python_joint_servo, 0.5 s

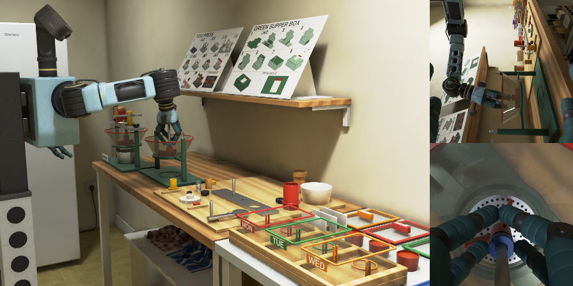R joints 101 29 -99 97 -88 72 -61, 509 -38 155, 20 16 -97, 64 -77 1, 0, tips 18 -9 130, 19 5 130, -19 19 131, -19 -19 131. L joints 71 129 -128 130 -13 76 39, 164 236 155, 21 -98 3, 3 -3 -100, 112, tips 19 66 131, 19 -66 131, -19 -66 131, -19 66 131. Torso joints 718. Base. Camera -420 -1678 448, 57 81 -16, 82 -57 -1
right.servo_j([1.765, 0.498, -1.734, 1.694, -1.544, 1.257, -1.067])
right.gripper.move(0.000)
right.move_thumb(0.018, -0.009, 0.130)
right.move_index(0.019, 0.005, 0.130)
right.move_middle(-0.019, 0.019, 0.131)
right.move_ring(-0.019, -0.019, 0.131)
left.servo_j([1.246, 2.252, -2.242, 2.273, -0.222, 1.327, 0.683])
left.gripper.move(0.112)
left.move_thumb(0.019, 0.066, 0.131)
left.move_index(0.019, -0.066, 0.131)
left.move_middle(-0.019, -0.066, 0.131)
left.move_ring(-0.019, 0.066, 0.131)
torso.move(0.718)
base.move(0.000, 0.000, 0.000)

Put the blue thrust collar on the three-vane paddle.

right.servo_j([1.762, 0.499, -1.736, 1.697, -1.548, 1.253, -1.065])
right.gripper.move(0.039)
right.move_thumb(0.019, -0.027, 0.131)
right.move_index(0.019, 0.027, 0.131)
right.move_middle(-0.019, 0.026, 0.131)
right.move_ring(-0.019, -0.026, 0.132)
